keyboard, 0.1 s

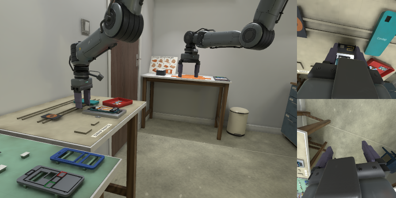R 238 103 1045, 0 100 0, 97 0 25, 94. L -301 236 811, 0 100 0, 28 0 96, 53. Base. Camera 268, 1 24 97, 100 -4 0

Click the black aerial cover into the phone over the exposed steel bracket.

L> d12 r9 s3 x10
